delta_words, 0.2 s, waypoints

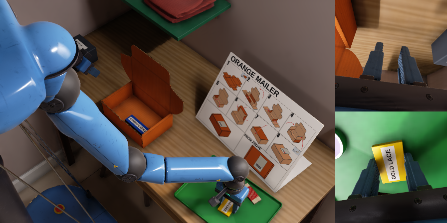R 202 1361 695, 0 100 0, -80 0 60, 43. L -288 1250 1205, 36 87 35, -69 0 72, 28. Base. Camera 1381, 0 78 63, 100 0 0

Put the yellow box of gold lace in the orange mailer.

R left 1 close 10 B500500500
